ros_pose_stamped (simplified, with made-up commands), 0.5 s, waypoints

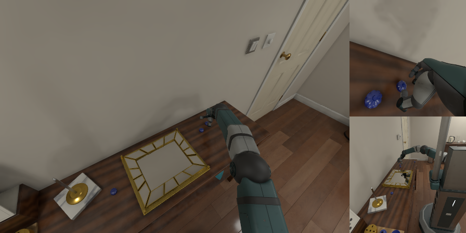R 506 651 823, 0 0 -100, 58 81 0, 25, tips 16 19 106, 16 75 108, 6 43 74. Base. Head 57 46. Camera -16 241 1514, 38 59 -72, 84 -54 0
pose: {position: {x: 0.5060, y: 0.6513, z: 0.8226}, orientation: {x: -0.305, y: -0.952, z: 0.001, w: 0.000}}
gripper: {position: 0.0255}
thumb: {thumb_x: 0.0163, thumb_y: 0.0187, thumb_z: 0.1061}
index: {index_x: 0.0163, index_y: 0.0748, index_z: 0.1075}
middle: {middle_x: 0.0060, middle_y: 0.0434, middle_z: 0.0740}
base: {forward: 0.0000, left: 0.0000, turn_left: 0.000}
head: {pan: 1.000, tilt: 0.798}

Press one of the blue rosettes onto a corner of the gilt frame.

pose: {position: {x: 0.5053, y: 0.6512, z: 0.7997}, orientation: {x: -0.305, y: -0.952, z: 0.001, w: 0.001}}
gripper: {position: 0.0190}
thumb: {thumb_x: 0.0173, thumb_y: 0.0227, thumb_z: 0.1061}
index: {index_x: 0.0173, index_y: 0.0698, index_z: 0.1075}
middle: {middle_x: 0.0060, middle_y: 0.0435, middle_z: 0.0742}
base: {forward: 0.0002, left: 0.0000, turn_left: 0.000}
head: {pan: 0.999, tilt: 0.798}
